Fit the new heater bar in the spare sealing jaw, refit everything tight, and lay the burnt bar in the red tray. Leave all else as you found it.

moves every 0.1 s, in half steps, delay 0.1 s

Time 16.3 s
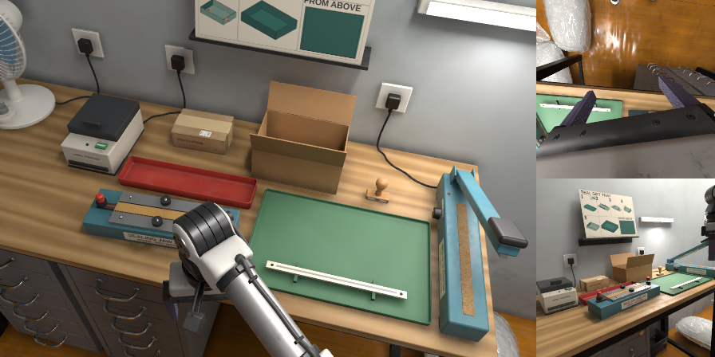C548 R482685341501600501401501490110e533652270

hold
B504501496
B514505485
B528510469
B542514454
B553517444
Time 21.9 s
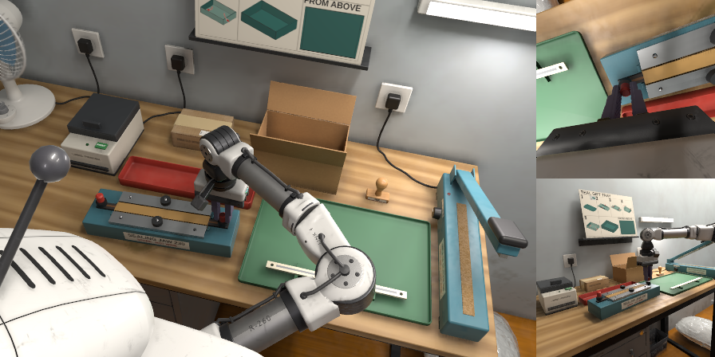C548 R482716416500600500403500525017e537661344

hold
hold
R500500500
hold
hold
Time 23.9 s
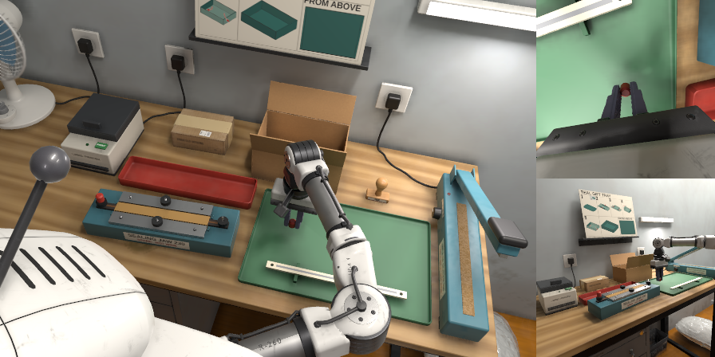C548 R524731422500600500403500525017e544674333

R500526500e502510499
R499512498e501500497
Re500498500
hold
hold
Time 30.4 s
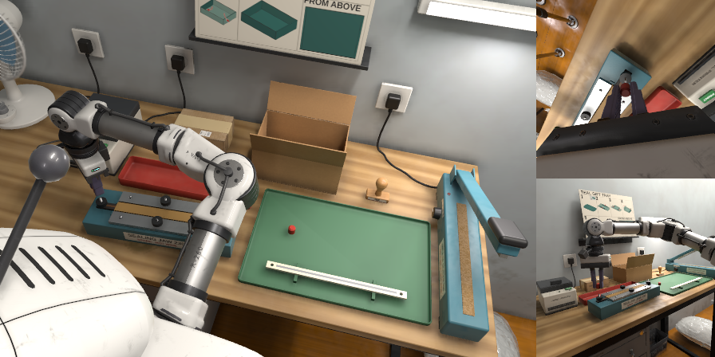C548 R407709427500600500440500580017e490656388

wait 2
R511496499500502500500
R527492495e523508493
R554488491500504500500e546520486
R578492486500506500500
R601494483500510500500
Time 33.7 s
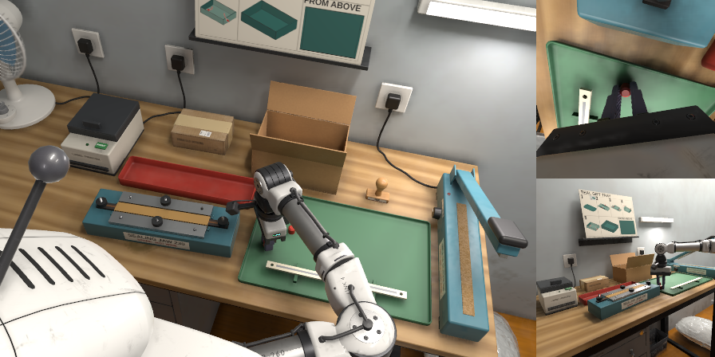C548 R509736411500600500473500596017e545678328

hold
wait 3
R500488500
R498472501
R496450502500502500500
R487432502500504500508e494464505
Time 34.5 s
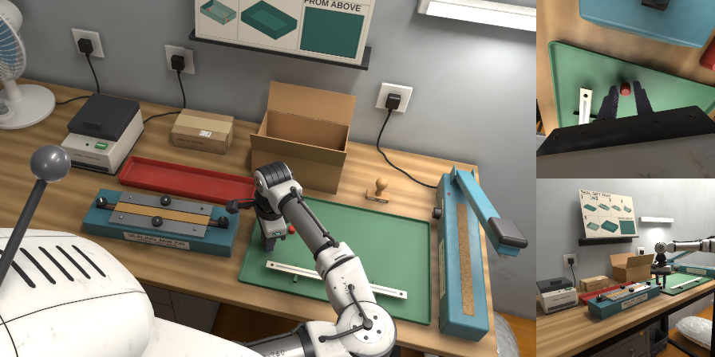C548 R509734411500600500473500596027e545677328

R465422502500508500500e489452514
R441420503500510500500e483448529
R417432504500512500500e479454539
R404448506498516501500e477458547
R395462506498516501500
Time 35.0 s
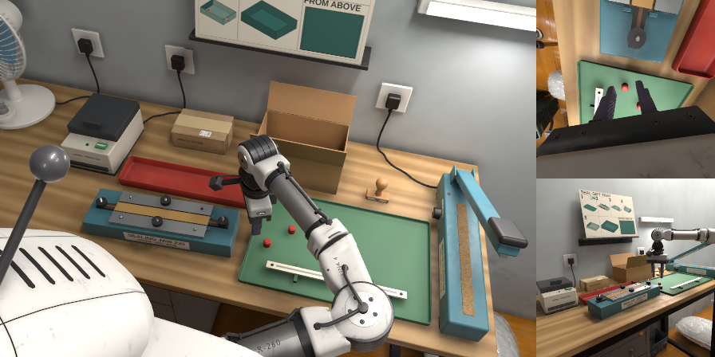C548 R498716412500600501479499598035e542666333

R392472507500516500500
R391480506500516500500
R388486505500516500500e461468564
R388494505500516500500e454468565
R391502506500516500500e451474567
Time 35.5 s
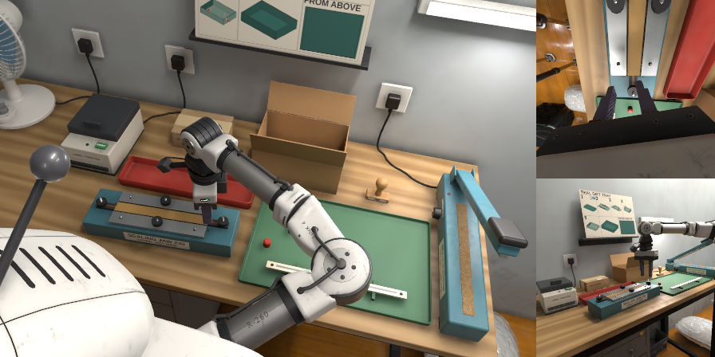C548 R471709413500600500493500600035e534658348

R400508506500514500500e454484564
R412512504501510502500e456488556
R432520503501506502500
R450524503
R471524501
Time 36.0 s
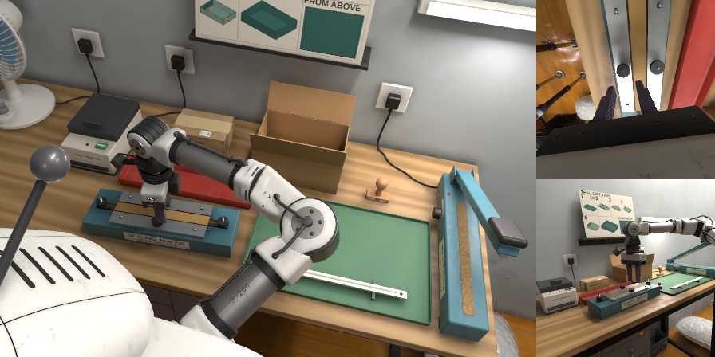C548 R447712413500600500504500600035e522653363

R487518500
R498510501500500500500
hold
hold
hold
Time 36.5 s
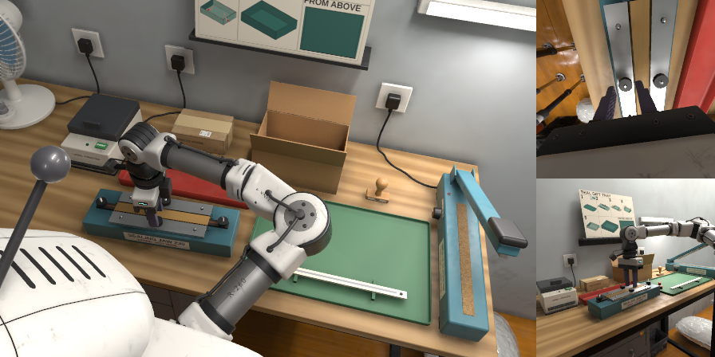C548 R443715414500600500504500600035e521655366

hold
R500512500
R499522498500498500500
R499528498
R500522500500500500484
hold
R500504500
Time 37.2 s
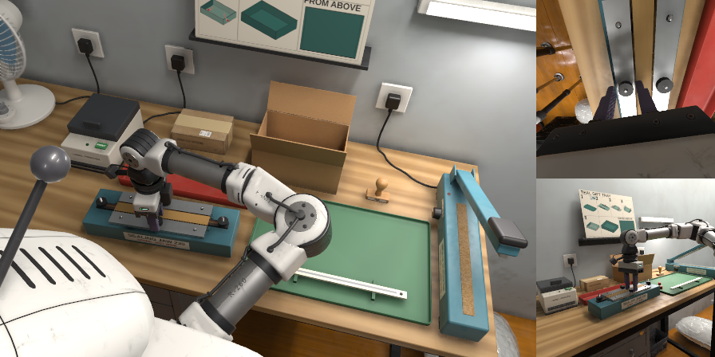C548 R443720414500600500504500600035e521657367

hold
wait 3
R500500500500500500492
hold
hold
R502500499500456500490e502512504
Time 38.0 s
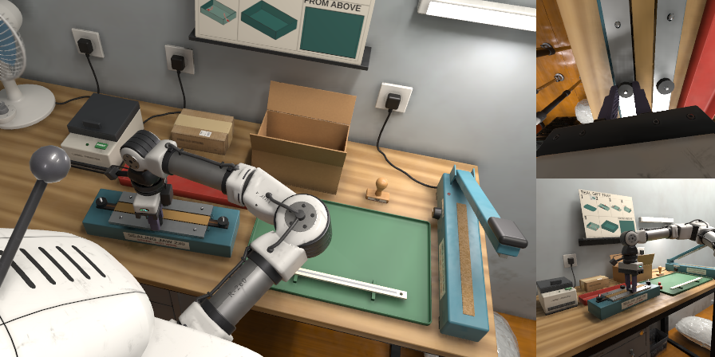C548 R443721414500600500504500600024e521657367

R502500499500412500500
R502500499500386500500e508532507
R500500500501384502500
R500500500501384502500e504536509
R500500500499384503500
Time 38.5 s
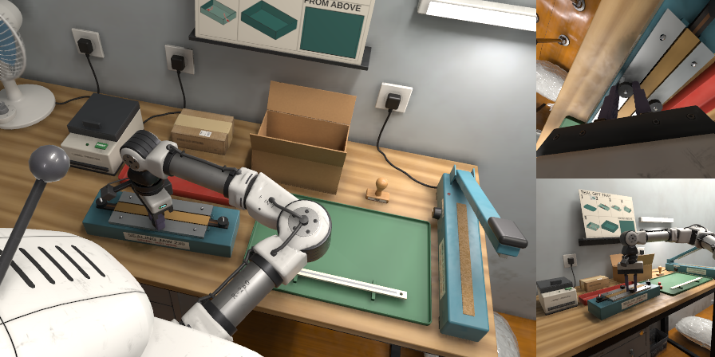C548 R443720414500600500432500573024e522663368

R502500499500384500500e504532507
R502500499500384500500
R502500499501384502500e502524504
R500500500498384501500
R500500500498384501500
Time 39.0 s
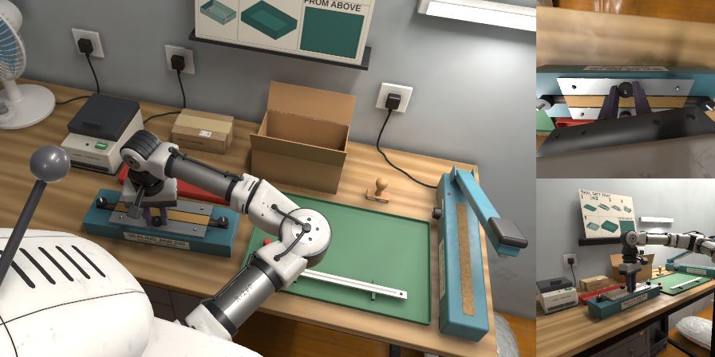C548 R443720414500600500402500482024e523671370

R500500500499384503500e501530506
R500500500501384502500
R500500500501384502500e498522505
R500500500498384501500e503490496
R500500500498384501500e504480494
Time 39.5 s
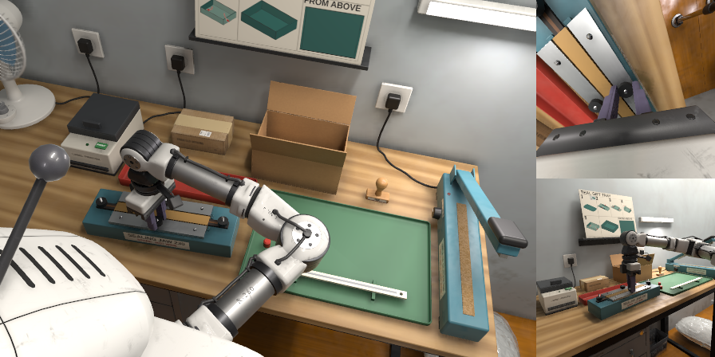C548 R443720414500600500462500407024e523678372

R500500500498384501500
R500500500498384501500e500520504
R500500500499384503500e501494497
R500500500499384503500e504484494
R500500500500384500500
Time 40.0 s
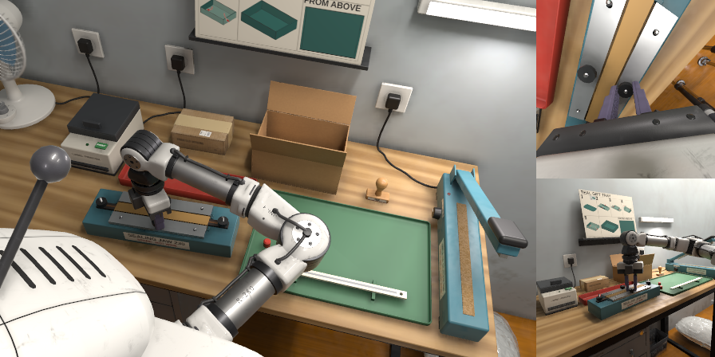C548 R443720414500600500558500419024e523676371

R500500500500384500500
R500500500500384500500e502502499
R500500500501384502500e502484495
R500500500501384502500e501492497
R500500500501384502500
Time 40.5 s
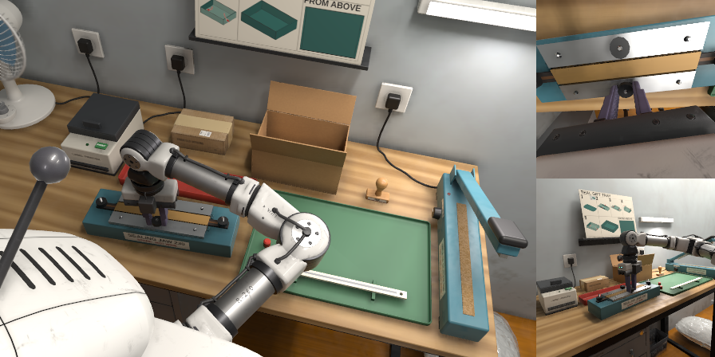C548 R443720414500600500600500505024e523676371

R500500500499384503500e498526505
R500500500499390503510
R500500500498426501508
R500500500500476500500
R500500500500540500500e504490496
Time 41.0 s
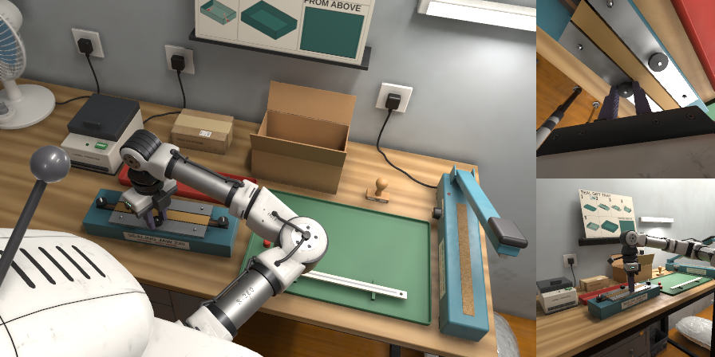C548 R443720414501600500564500577024e522681373

R500500500500588500500e505480493
R500500500500614500500e504470491
R500500500500620500500
R500498500500620500500e503472492
R500500500500620500500
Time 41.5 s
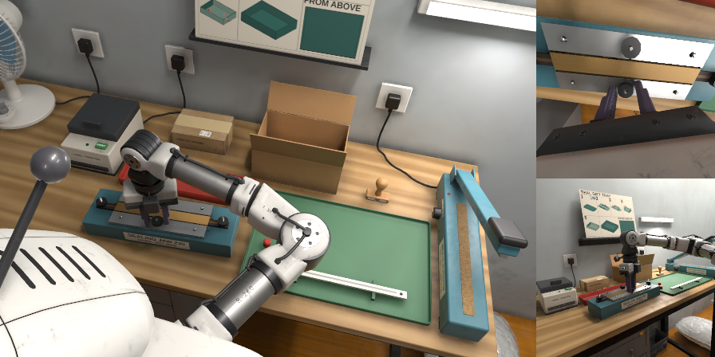C548 R443720414500600500600500507032e523676371

R500500500500620500500e499472494
R500500500499620498500
R500500500499620498500e498464492
R500500500500620500500
R500498500500620500500e499466489
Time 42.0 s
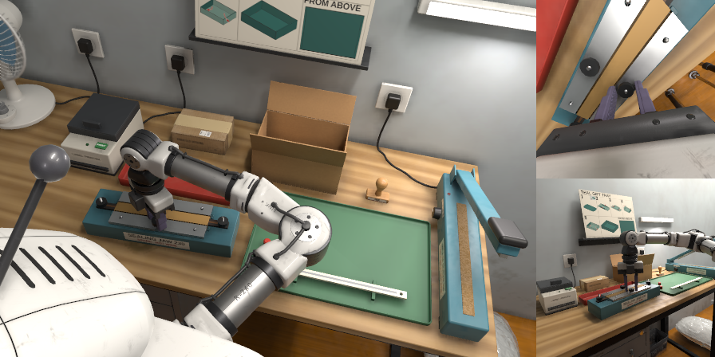C548 R443720414500600500557500418032e523669370

R502500499500620500500
R502500499499620498500e494464492
R500500500499620498500e493460490
R500498500499620498500
R500500500500620500500e499496498
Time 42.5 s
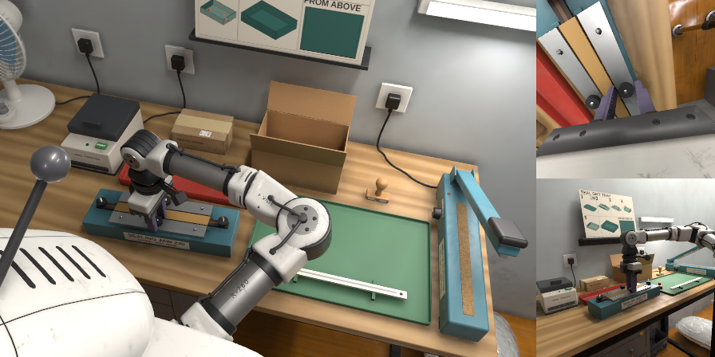C548 R443720414500600500458500409032e522660367

R500500500500620500500
R500502500500620500500e501504502
R500500500500620500500e500500500
R500500500500618500500e500500500
R500500500499620498500e501506502
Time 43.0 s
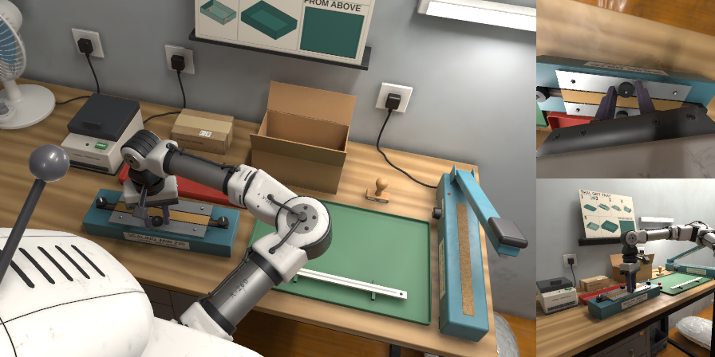C548 R443720414500600500400500491032e522659367

R500500500499620498500
R498500501500620500500e500502500
R500498500502620499500e502500499
R500500500500620500500
R500500500500620500500e500502500
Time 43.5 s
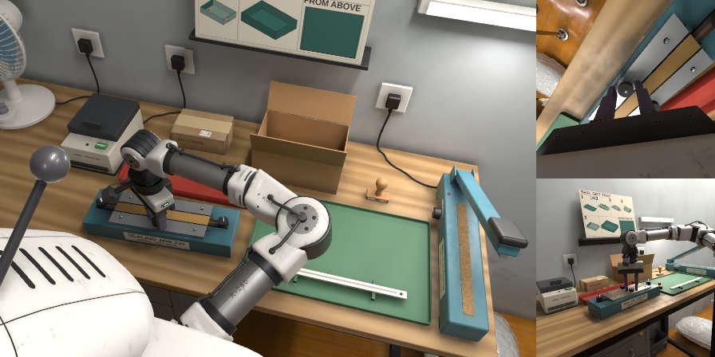C548 R443720414500600500441500581032e522659367

R500500500499620498500
R500500500499612498500
R500500500500574500500
hold
R500500500
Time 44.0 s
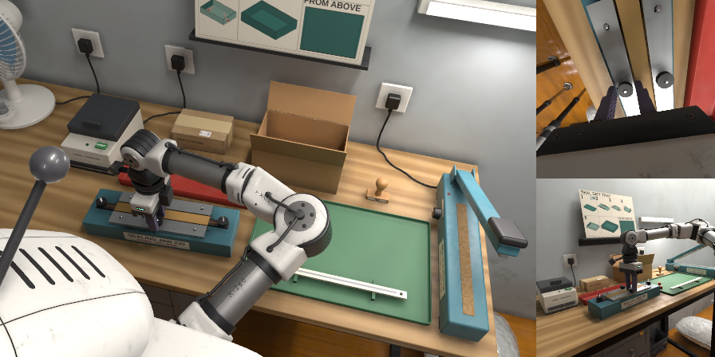C548 R443720414500600500522500598032e521656366

hold
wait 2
R500500500500500500484
R500502500500490500500
R500502500500452500500
R500500500500410500500
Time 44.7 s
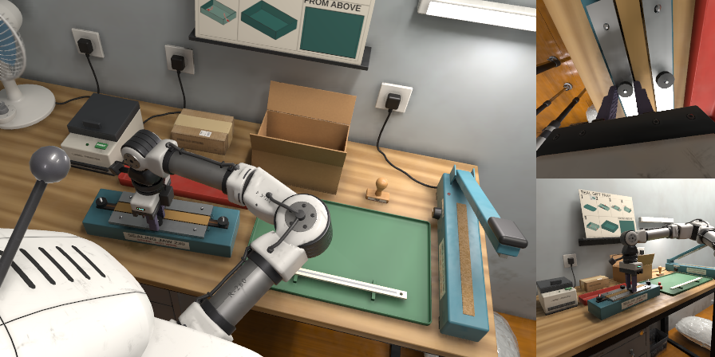C548 R443720414500600500517500599025e521656366

R500500500500386500500e505536511
R500500500501382502500
R500500500501380502500e504534509
R500500500501380502500
R500500500500380500500e504528507
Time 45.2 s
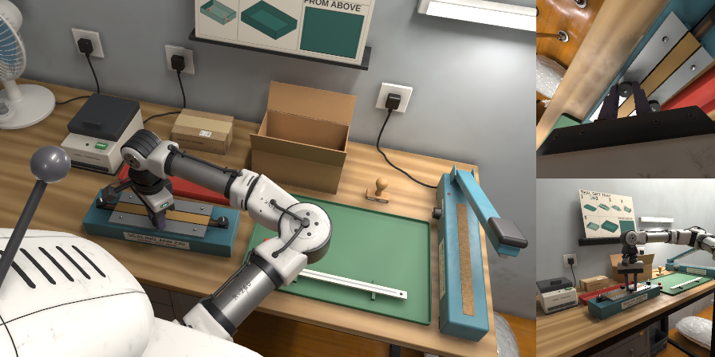C548 R443720414500600500427500569024e522665369

R500500500500382500500
R499500498501380502500
R499500498499380503500e501530506
R499500498498380501500
R500500500498380501500e499526507
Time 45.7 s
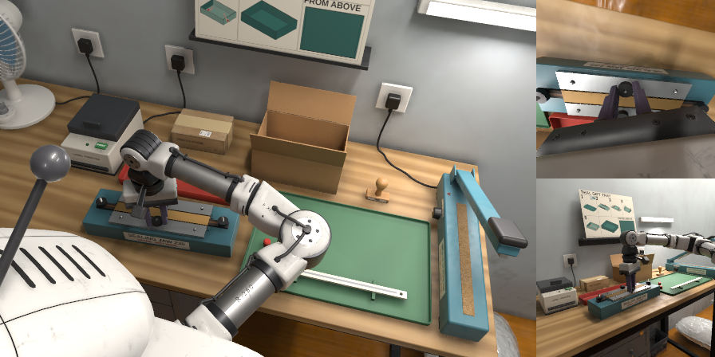C548 R443720414500600500404500473024e523673371

R500500500498380501500
R502500499500382500500e502502499
R502500499499382503500e502486495
R502500499499380503500
R502500499500380500500e499512503
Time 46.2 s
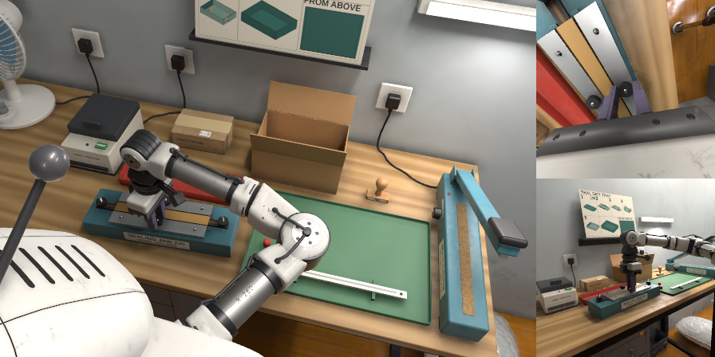C548 R443720414500600500474500403024e523676371

R502500499500380500500e498498501
R500500500500380500500e502480495
R500500500500380500500
R501500502500382500500e501512502
R501500502501382502500e502502499
